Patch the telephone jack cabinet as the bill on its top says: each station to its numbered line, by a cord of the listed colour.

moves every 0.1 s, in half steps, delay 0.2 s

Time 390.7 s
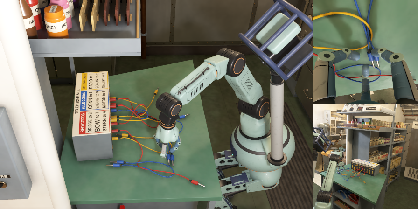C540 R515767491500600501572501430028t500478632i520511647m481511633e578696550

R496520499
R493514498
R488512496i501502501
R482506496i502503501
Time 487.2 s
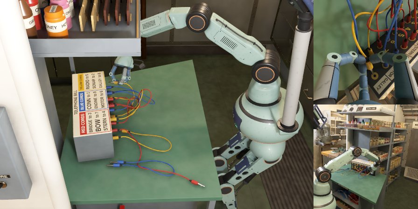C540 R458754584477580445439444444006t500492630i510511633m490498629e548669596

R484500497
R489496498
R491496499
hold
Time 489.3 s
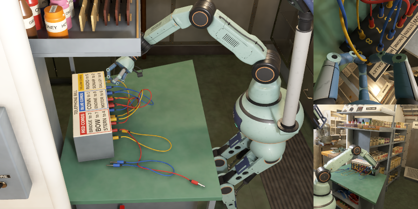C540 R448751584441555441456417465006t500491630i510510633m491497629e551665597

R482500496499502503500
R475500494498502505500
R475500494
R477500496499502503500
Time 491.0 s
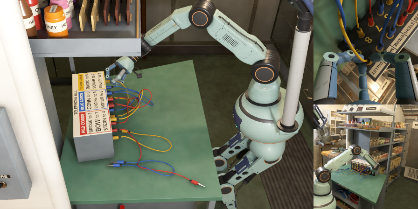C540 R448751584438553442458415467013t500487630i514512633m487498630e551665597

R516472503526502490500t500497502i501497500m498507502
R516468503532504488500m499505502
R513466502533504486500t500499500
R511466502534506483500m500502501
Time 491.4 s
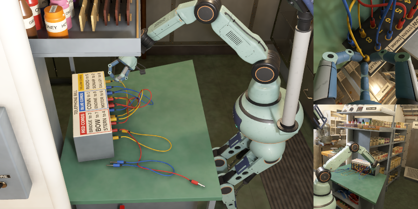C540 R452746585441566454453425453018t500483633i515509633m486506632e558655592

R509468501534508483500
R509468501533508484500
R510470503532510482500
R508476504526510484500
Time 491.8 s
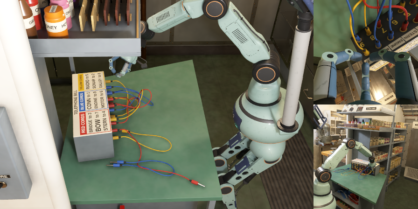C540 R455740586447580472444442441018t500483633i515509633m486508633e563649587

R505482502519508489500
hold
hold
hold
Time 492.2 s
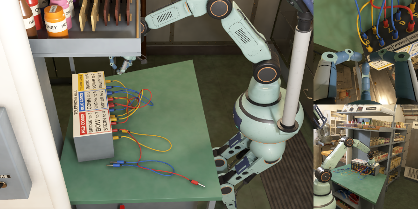C540 R456735587453588490436458436018t500483633i515509633m486508633e565646582

hold
R513492500501502497500t500495500i504502500m495503500
R530482500502504493500
R555470499502506489500
R576458498502510487500
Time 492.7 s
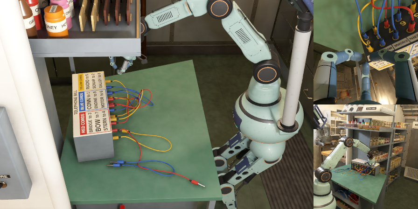C540 R457734587454588491435459436020t500482633i515509633m485508633e566646582

R589450498503512484500
R594448500502512482500
R596448500502512482500
R595448498501512480500
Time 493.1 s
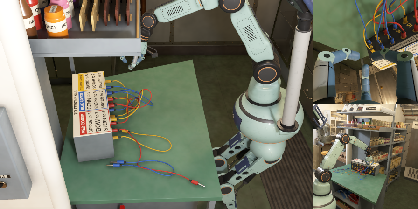C540 R473726588462592495427466440028t500478633i519511633m481511633e578637580

R597446497500514481500
R595448498500514481500
R591450499500512481500
R583454500500510481500
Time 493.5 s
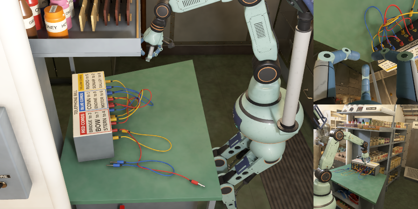C540 R494714588473596499418477448028t500478633i519511633m481511633e594629577

R561464499499508485500
R540478498500506489500
R519490500
R504498501499500498500
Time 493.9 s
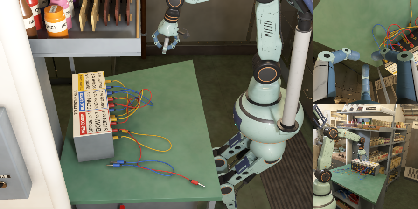C540 R511704588484599501412486455028t500478633i519511633m481511633e606626576

hold
hold
hold
B500502500
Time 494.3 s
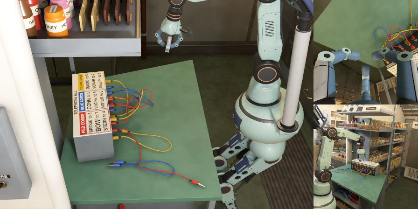C540 R514703588486599501411488455028t500478633i519511633m481511633e608625576

B500506500
B500511500
B499515500
B499519500
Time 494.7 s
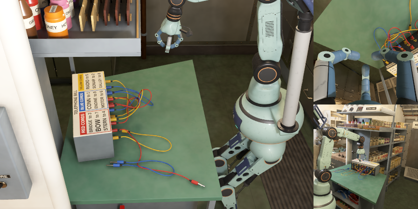C540 R514703587486599501411488455028t500478633i519511633m481511633e607625575

B499523500
B499527500
B499530501
B499532501
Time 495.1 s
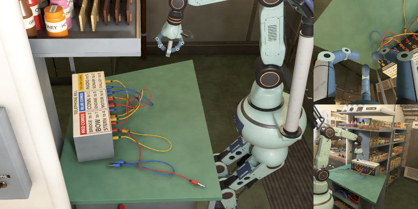C540 R515703578486599501411488455028t500478633i519511633m481511633e608625567

B499534500
B499535500
B499537500
B499537500
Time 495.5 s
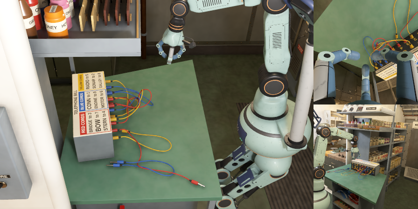C540 R516703563486599501411488455028t500478633i519511633m481511633e609625553

B499537500
B499537501
B498536501
B498534500
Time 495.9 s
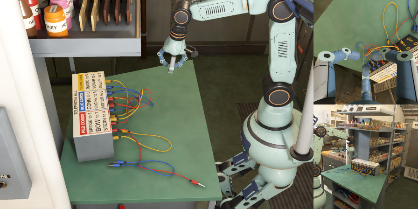C540 R517703546486599501411488455028t500478633i519511633m481511633e611625536

B499532500
B499529500
B499527500
B500523500
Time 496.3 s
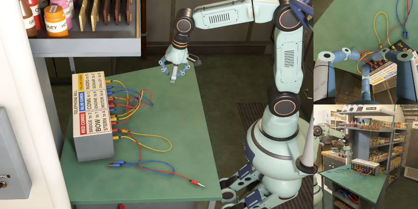C540 R519703531486599501411488455028t500478633i519511633m481511633e612625521

B500520501
B499516500
B499511500
B500506500
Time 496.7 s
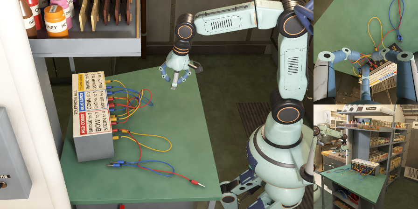C540 R519703521486599501411488455028t500478633i519511633m481511633e613625510

hold
hold
hold
hold
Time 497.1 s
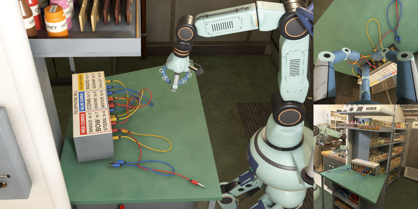C540 R519703519486599501411488455028t500478633i519511633m481511633e613625507

hold
hold
hold
R500504500
R500512500e500512500
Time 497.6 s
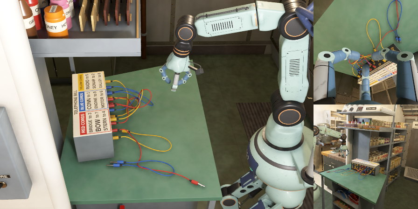C540 R519703519486599501411488455028t500478633i519511633m481511633e613625507

R502524499e500526500
R503534501e502540499
R503540501500500500500e500544500
R500550500e498544501
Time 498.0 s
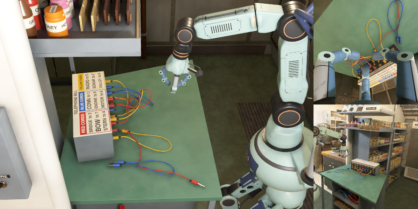C540 R519707519487599501411489455028t500478633i519511633m481511633e613628507

R497548499e498542501
R497542499e500540500
R500538500e500540500
R500538500e500540500
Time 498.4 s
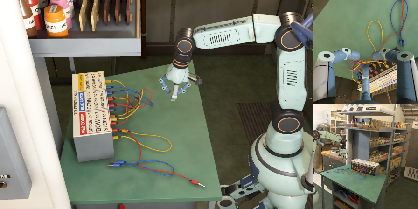C540 R519717519487599501411489455028t500478633i519511633m481511633e613637507

R500540500e500540500
R498542501e500540500
R498542501e497540499
R500542500e499540498
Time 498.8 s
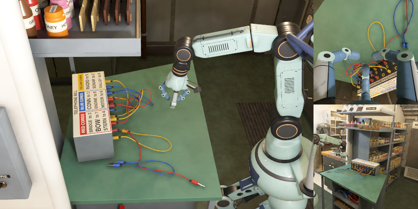C540 R519726519487599501411489455028t500478633i519511633m481511633e612646507

R500540500e499540498
R500540500e499540498
R500540500e499540498
R500542500e499542498
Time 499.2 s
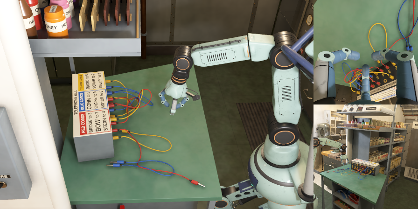C540 R519735519487599501411489455028t500478633i519511633m481511633e612655507

R500542500e499544498
R500542500e499544498
R500536500e501542497
R500526500e505540496
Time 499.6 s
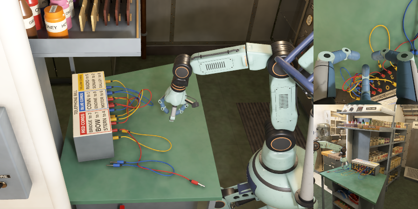C540 R519744519487599501411489455028t500478633i519511633m481511633e612664507

R502514499e505528496
hold
hold
hold
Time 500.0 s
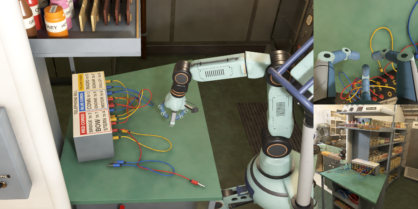C540 R519750519487599501411489455028t500478633i519511633m481511633e613673506

hold
hold
R488502502
R472502504499500498500
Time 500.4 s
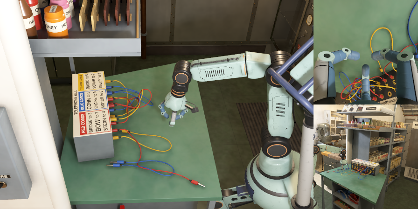C540 R519750519487599501411489455028t500478633i519511633m481511633e613673506

R447504506499500496500
R426506508500500494500
R410506511500500494500
R404506511500500494500
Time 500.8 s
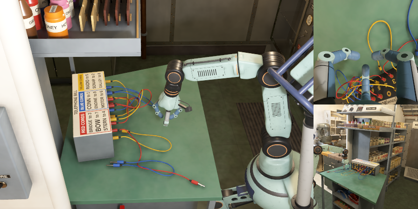C540 R511750520489599501411490455028t500478633i519511633m481511633e606674507

R410506511500500494500
R419508510500500494500
R439506509
R463502505499500498500
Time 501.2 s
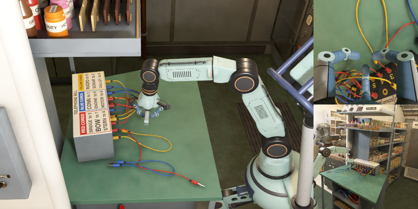C540 R492751522495600500411496455028t500478633i519511633m481511633e584684510

R484500502
hold
hold
hold
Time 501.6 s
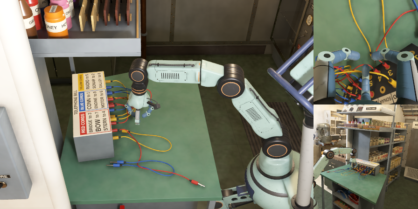C540 R484752523497600500411497455028t500478633i519511633m481511633e573691512

R501508497501502502500t500503499i497498499m503499499
R501520496499504503500t500508496i490494494m510495494
R500536494498506501500t500504498i495497497m504498497
R500550494t500508496i490494493m510494494
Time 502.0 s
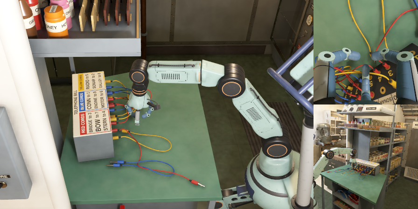C540 R485753522496600500410496456025t500479632i517510632m482510632e573691512

R501560496500504500500t500500501i499500501m500499501
R500562500t500504499i494497498m506496498
R500556500t500496503i507504505m493504505
R500548500m492505506
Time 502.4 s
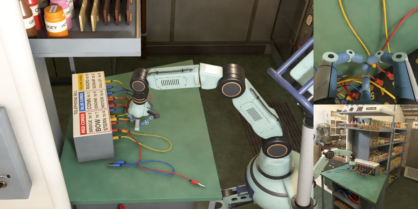C540 R485765521496600500409496459009t500486630i509506628m490506628e573691511

R500540500m490506506
R500530500t500498501
R500518500
R500508500
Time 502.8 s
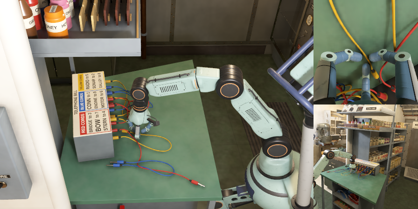C540 R485774521496600500409496459022t500482632i515509632m482511634e572692511

Rm500500501
Rm500499500
R500504500m501499500
Rm502498500
Rt500504500i496498500m505497500
R500502500500500500500m505497499
Rt500504500i496498500m505497499
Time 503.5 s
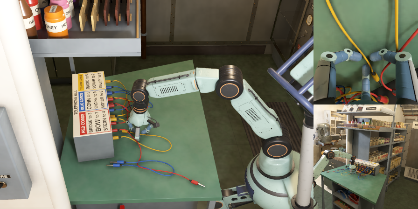C540 R484776522495600500409496459023t500482632i516509632m482511633e572693511

R498502501501500502500t500503500i496497500m505497499
Rt500503501i496497500m504497500
Rt500503501i496498500m504498500
Rt500504501i496498500m504498500
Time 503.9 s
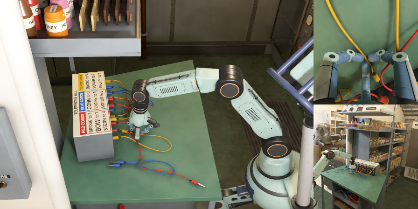C540 R484776522495600500409495459012t500487632i511507632m487507632e572692511

R500502500t500504500i496498500m505498500
Rt500505500i495497500m505497500
Rt500505500i495497499m505497499
R500502500t500501499i498499498m502499498
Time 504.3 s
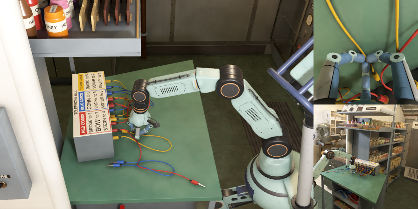C540 R484776522494600501409495459005t500490633i509505633m490506634e572692511

R504494501499500498500t500505496i493496494m508496494
R515486501t500509493i488493490m512493490
R537482504499500498500t500512492i485491488m515491488
R560486508499502498500
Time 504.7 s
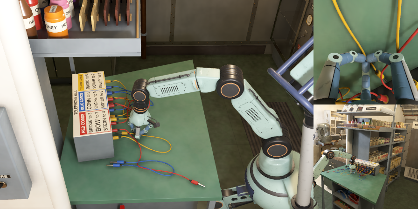C540 R485775522495600500409495459003t500491633i508505634m491505634e572692511

R574494516500512500500
R576500523500526500500
R571496532499544498500
R561490540501556497500
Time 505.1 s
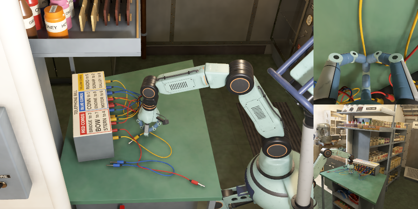C540 R496772524495600500407496463000t500492633i507505633m493505633e582685511

R556488544501562497500
R552488543499564498500
R547492547500566500500
R540496547500564500500
